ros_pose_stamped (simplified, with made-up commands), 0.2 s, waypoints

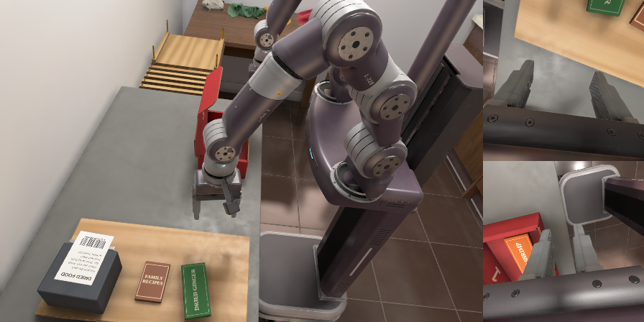R 283 -172 1020, -13 -1 -99, -99 1 13, 28. L 392 276 1005, 0 -1 -100, 98 20 0, 75. Base. Camera 378 731 1636, -4 -71 -71, -99 -5 11
right_pose: {position: {x: 0.2831, y: -0.1722, z: 1.0200}, orientation: {x: 0.704, y: -0.707, z: -0.044, w: 0.048}}
right_gripper: {position: 0.0280}
left_pose: {position: {x: 0.3922, y: 0.2755, z: 1.0047}, orientation: {x: 0.633, y: 0.774, z: -0.002, w: 0.003}}
left_gripper: {position: 0.0753}
base: {forward: 0.0000, left: 0.0000, turn_left: 0.000}

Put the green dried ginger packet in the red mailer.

right_pose: {position: {x: 0.2832, y: -0.1727, z: 1.0199}, orientation: {x: 0.702, y: -0.709, z: -0.043, w: 0.049}}
left_pose: {position: {x: 0.4018, y: 0.3298, z: 1.0056}, orientation: {x: 0.641, y: 0.767, z: 0.006, w: 0.004}}
left_gripper: {position: 0.0773}
base: {forward: 0.0000, left: -0.0003, turn_left: 0.000}
